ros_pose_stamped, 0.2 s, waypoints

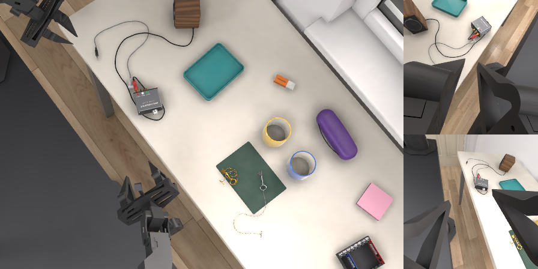R 232 -122 1053, 33 79 -52, 91 -12 40, 66. L 301 276 1034, 37 -55 -75, -91 -38 -16, 20. Camera 116 -376 2449, 20 17 -96, 79 -61 6
right_pose: {position: {x: 0.2324, y: -0.1216, z: 1.0529}, orientation: {x: -0.589, y: -0.643, z: -0.461, w: 0.165}}
right_gripper: {position: 0.0660}
left_pose: {position: {x: 0.3015, y: 0.2763, z: 1.0340}, orientation: {x: 0.762, y: -0.542, z: 0.331, w: 0.128}}
left_gripper: {position: 0.0200}

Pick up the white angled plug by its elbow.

right_pose: {position: {x: 0.2322, y: -0.1216, z: 1.0528}, orientation: {x: -0.589, y: -0.643, z: -0.461, w: 0.165}}
left_pose: {position: {x: 0.3203, y: 0.2549, z: 1.0115}, orientation: {x: 0.718, y: -0.623, z: 0.280, w: 0.133}}
